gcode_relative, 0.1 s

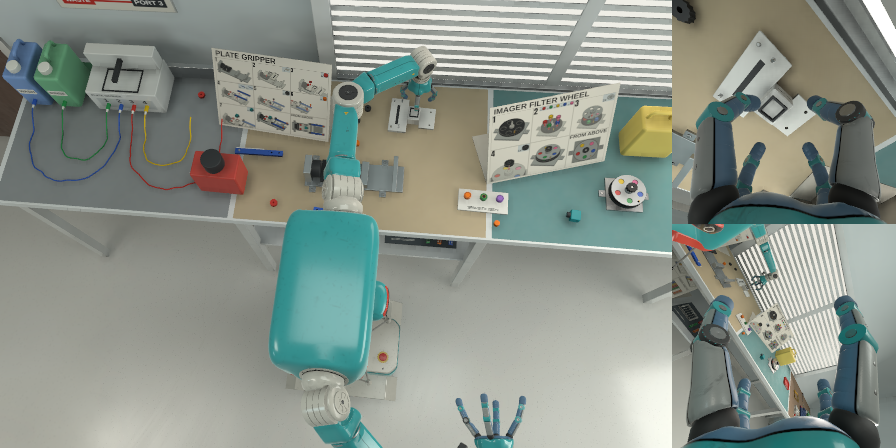R 420 -233 441, -10 99 -7, 92 12 36, 126, tips 0 -73 123, 72 0 123, 0 72 123, -72 0 123. L 214 781 108, 1 0 -100, 6 100 0, 69, tips 0 41 123, 42 0 123, 0 -41 123, -41 0 123. Base. Camera 147 -297 1814, -9 32 -94, 99 11 -6

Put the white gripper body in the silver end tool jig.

T2 G91 G1 X-1.8 Y-5.0 Z-10.5 A0.0 B0.0 C0.2 S69.9
